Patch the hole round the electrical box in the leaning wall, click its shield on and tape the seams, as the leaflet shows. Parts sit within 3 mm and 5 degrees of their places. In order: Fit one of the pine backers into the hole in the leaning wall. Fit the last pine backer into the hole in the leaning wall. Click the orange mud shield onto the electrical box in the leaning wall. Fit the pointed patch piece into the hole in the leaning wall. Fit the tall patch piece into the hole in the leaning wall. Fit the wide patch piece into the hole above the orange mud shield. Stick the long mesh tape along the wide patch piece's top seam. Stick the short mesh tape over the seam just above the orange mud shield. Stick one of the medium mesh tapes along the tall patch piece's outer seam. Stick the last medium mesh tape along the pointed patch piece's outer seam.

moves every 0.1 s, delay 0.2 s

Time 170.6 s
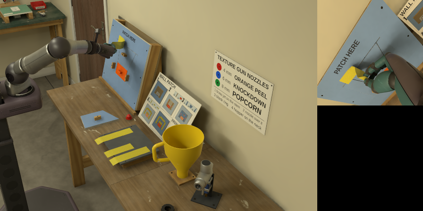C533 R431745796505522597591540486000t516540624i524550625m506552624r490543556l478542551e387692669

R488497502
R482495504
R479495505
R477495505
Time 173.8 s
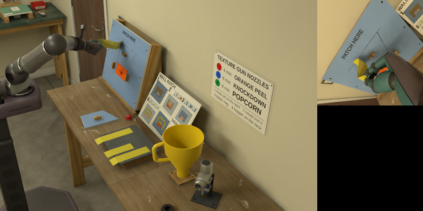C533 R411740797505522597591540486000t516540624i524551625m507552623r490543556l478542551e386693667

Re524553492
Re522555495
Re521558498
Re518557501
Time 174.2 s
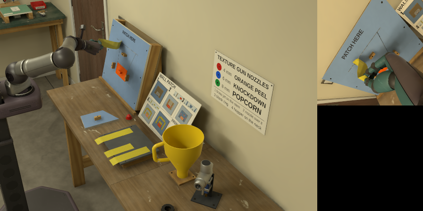C533 R411740797505522597591540486000t516540624i524551625m507552623r490543556l478542551e394709664

Re515552503
hold
hold
hold
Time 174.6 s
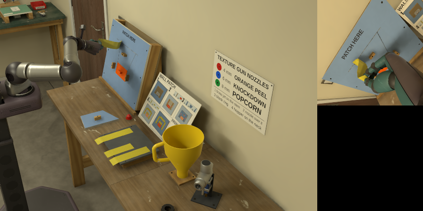C533 R411740797505522597591540486000t516540624i524551625m507552623r490543556l478542551e399726664

hold
R500495499496498498500
R501491500492495497500
R502485500487492496500
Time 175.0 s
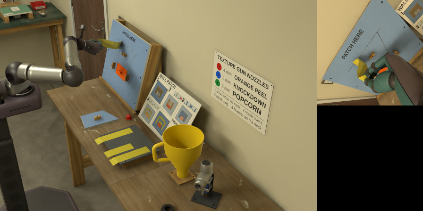C533 R411740797505523597591540486000t516540624i524551625m507552623r490543556l478542551e399726664

R501483501484489496500e489462500
R502481501481488496500t500513495m499495497e489461503
R502480502480487495500
R505482503481487495500
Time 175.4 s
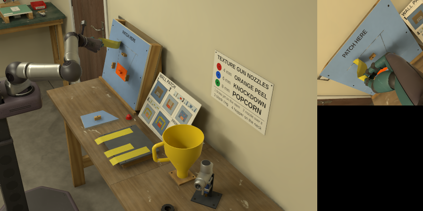C533 R412736797498536593593534489000t515540624i524551625m507552623r490543556l478542551e396715664

R509485504483488496500
R519492505487491497500
R530499505490494497500
R541507506
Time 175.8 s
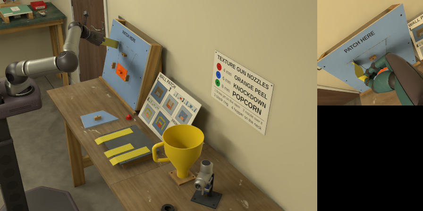C533 R414731798487556582596528496000t515540624i524551625m507552623r490543556l478542551e394706667

R547512507497499498500
R550514507499501498500
R549514507499503498500e511515514
R547514506499504498500e511516515
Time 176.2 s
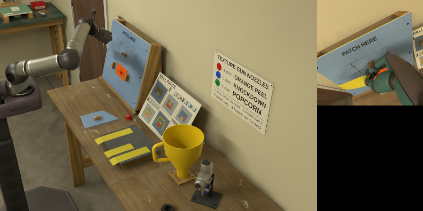C533 R429735800486561578597526497000t515540624i524551625m507552623r490543556l478542551e397709672

R544514505500504498500
R541514503501505498500
R538514499504506499500
R531515493508507502500
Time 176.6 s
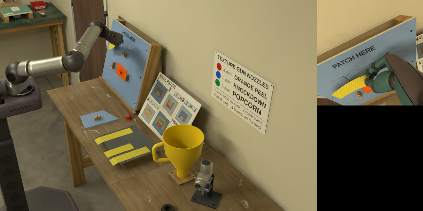C533 R442739802490561578597524494000t515540624i524551625m507552623r490543556l478542551e401714676

R525517486511508504500
R520519480515510507500
R515520476517510508500
R512519476518510509500
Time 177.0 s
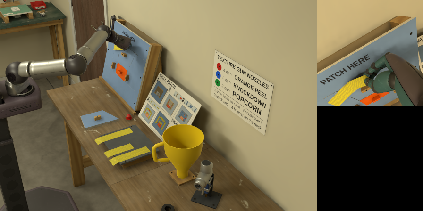C533 R453744800494554584596527489000t515540624i524551625m507552623r490543556l478542551e402720673

R509517478517509508500
R507513483513507506500e496528481
R504509488509505504500e497522487
R502504493
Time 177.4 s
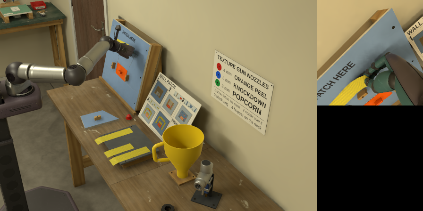C533 R458749793500537593591538485000t515540624i524551625m507552623r490543556l478542551e400730665

R500501497502501501500
hold
hold
hold
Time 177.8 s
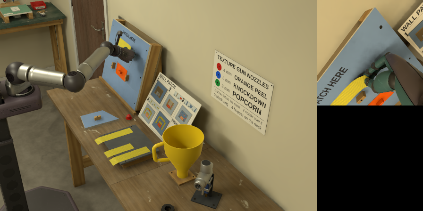C533 R459751791502531595589542484000t515540624i524551625m507552623r490543556l478542551e400733663

hold
hold
R499500500
hold
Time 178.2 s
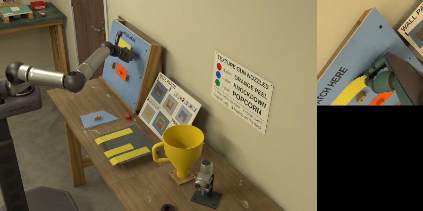C533 R459751791502531595589542484000t515540624i524551625m507552623r490543556l478542551e400733663

hold
R499499500500500499500
R500498500501500498500
R500497501501500497500
R500497501501500497500
R500498501501500497500
R500498500
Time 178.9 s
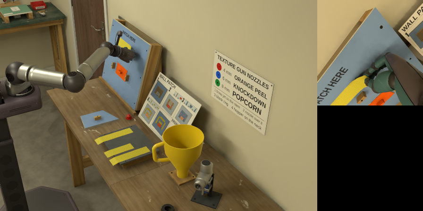C533 R459751791503531595590540485000t515540624i524551625m507552623r490543556l478542551e400734663

R500498500500500498500
hold
hold
hold
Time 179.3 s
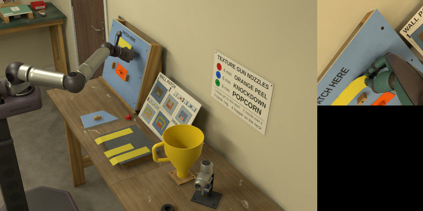C533 R460750791503530595591538485000t515540624i524551625m507552623r490543556l478542551e400734663

R498500500
R498500499501500499500
R498501499501500498500
R499500499502500497500
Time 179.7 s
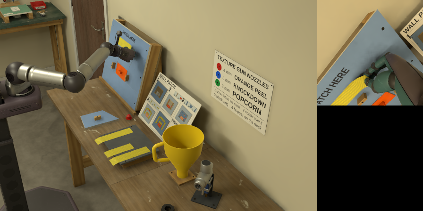C533 R460750791503530595591538485000t515540624i524551625m507552623r490543556l478542551e400734663

R499500500501500497500
R499500500
Rm499496498
R499500500501500499500
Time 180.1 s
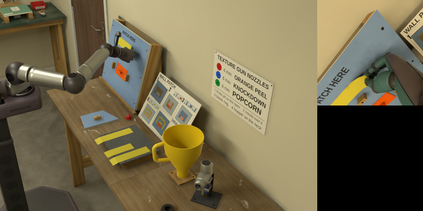C533 R460751791504529596592535485000t515540624i524551625m507552623r490543556l478542551e400736663

hold
hold
R499499500500500500500
hold
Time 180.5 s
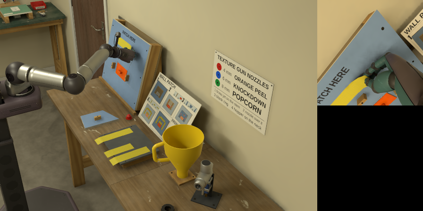C533 R460751791504528596593534486000t515541624i524551625m506552624r490543556l478542551e400736663

hold
hold
R498499499500500499500
R498500499501500498500
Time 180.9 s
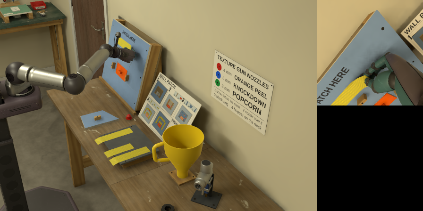C533 R460751791504528596593535486000t515541624i524551625m506552624r490543556l478542551e400736663

hold
R499501500502500497500
hold
R498501500502500497500
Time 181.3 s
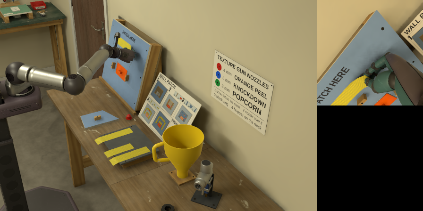C533 R460751791505528596593533486000t515541624i524551625m506552624r490543556l478542551e400737662

R497501500502500497500
R497501500502500497500
R497500500i497493497m500495497
R497500500501500498500
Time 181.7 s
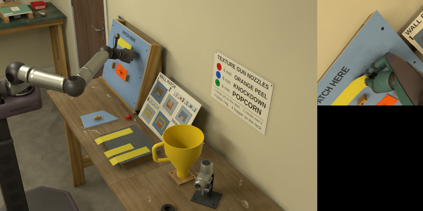C533 R459751791506525597594531487000t515541624i524551626m506552624r490543556l478542551e399740662

R497500501
hold
R498501502
hold
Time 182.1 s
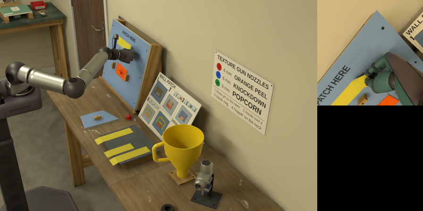C533 R459751792506524597595529487000t515541624i523551625m506552623r490543556l478542551e399742662

R497501503
hold
R497501504
R497501504
R496501505
